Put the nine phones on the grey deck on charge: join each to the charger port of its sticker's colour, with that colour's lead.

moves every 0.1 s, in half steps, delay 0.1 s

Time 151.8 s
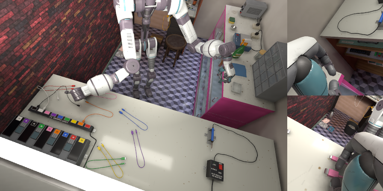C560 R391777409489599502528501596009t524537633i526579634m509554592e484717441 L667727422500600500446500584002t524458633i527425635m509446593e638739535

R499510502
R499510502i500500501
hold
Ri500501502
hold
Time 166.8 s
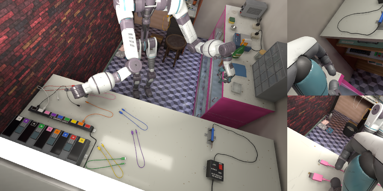C560 R395767409490599502527500596010t524537633i526580635m508554593e489715441 L667727422500600500446500584002t524458633i527425635m509446593e638739535

hold
hold
R492508502500498500500
R482518503500496500500e486518509
R476528505498494501500e476534518
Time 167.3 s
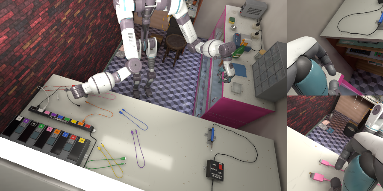C560 R394769409490599502526500597010t524537633i526580635m508554593e488715441 L667727422500600500446500584002t524458633i527425635m509446593e638739535

R475534506498492501500e472540525
R480532502e477530522
R488530502e480524517
R494524502e488518514
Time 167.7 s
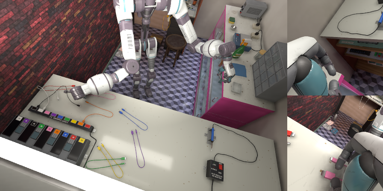C560 R390776410490599501522501597010t524537633i526580635m508554593e483722445 L666727422500600500446500584002t524458633i527425635m509446593e638739535

R498518501
R500514500
hold
hold
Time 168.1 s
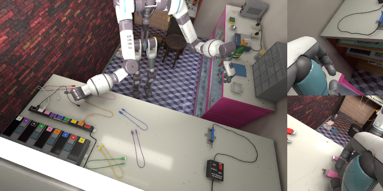C560 R389777410489599502522500597009t524537633i526579634m508554593e481724447 L667727422500600500446500584002t524458633i527425635m509446593e638739535

Ri499501501
hold
R497512497496498499500t500504500i500497501
R496512495t500502499i500499500
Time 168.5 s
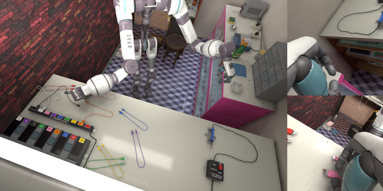C560 R389777410490599503522500598009t524537633i526579634m508554593e480724447 L667727422500600500446500584002t524458633i527425635m509446593e638739535

R496512495t501506498i501495499m500500497
Rt501509496i502490496m500499496
Rt501510496i502489496m500500496
Rm500500496
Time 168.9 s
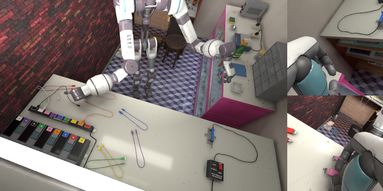C560 R389778410490599502522500598001t525543631i527575633m508554590e480724446 L667727422500600500446500584002t524458633i527425635m509446593e638739535

Rt501507497i501492497m500500496
Rm500500496
Rt500506498i501493498m500500496
R500510500t500504499i501495499m500500496
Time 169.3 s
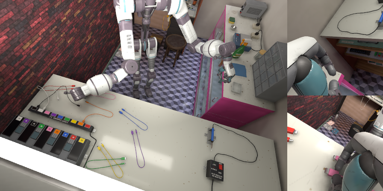C560 R389777409490599502522501598001t525543631i527575633m508554585e480724446 L667727422500600500446500584002t524458633i527425635m509446593e638739535

R500508500t500503499i500496499m500500496
R500506500t501506498i501493498m500501497
Rt501508497i501492497
Rt501510496i502490496m500502499
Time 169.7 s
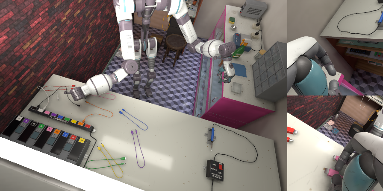C560 R389777409490599501522501598001t525543632i527575634m508555580e480724446 L667727422500600500446500584002t524458633i527425635m509446593e638739535

R500504500
R500500500m500501499
R499494498
R500482500e507488489
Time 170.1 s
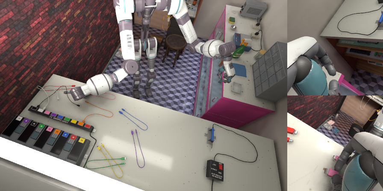C560 R389777409490599501521501598001t525544632i527575634m508556579e480724447 L667727422500600500446500584002t524458633i527425635m509446593e638739535

R500462500e513476481
R502460501e513474481
R501476502
hold
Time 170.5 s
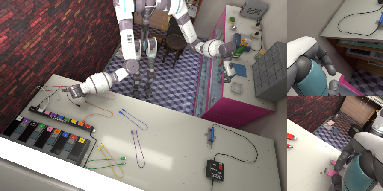C560 R389770409490599500521502598001t525544632i527575634m508556579e483720444 L667727422500600500446500584002t524458633i527425635m509446593e638739535

hold
R499500498
hold
R502498499
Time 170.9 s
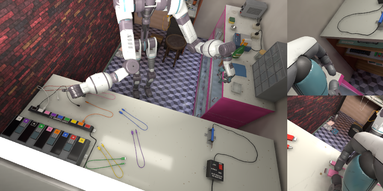C560 R389770409490599501521502598001t525544632i527575634m508556579e483720443 L666727422500600500446500584002t524458633i527425635m509446593e638739535

R506478498e510486491
R512452498e523470480
R520420496499494502500e538464482
R526398496495484504500e549470489
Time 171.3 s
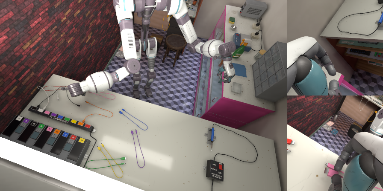C560 R390763409490599500521502598001t525544632i527575634m508556579e485716441 L666727422500600500446500584002t524458633i527425635m509446593e638739535

R528376496486474510500e555492510
R528368496478468517500e551518528
R526366496475460522500e536538541
R524366495476456524500e516548545
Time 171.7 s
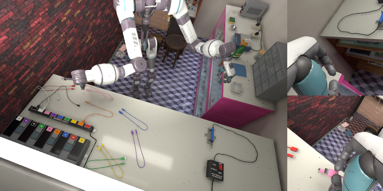C560 R396736407482597484500516599001t525544632i527575634m508556579e496714443 L667727422500600500446500584002t524458633i527425635m509446593e638739535

R520366492477452528500e494554544
R520366492478450530500e474556539
R520368492479448534500e454556535
R520366490480450537500e435548528
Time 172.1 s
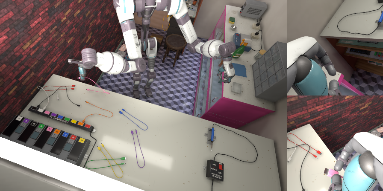C560 R400706405473588460462528588001t525544632i527575634m508556579e496725452 L667727422500600500446500584002t524458633i527425635m509446593e638739535

R515368489481452539500e417542521
R512368484481454541500e426522506
R504370480485456540500e471492486
R498370473489462539500e491472469
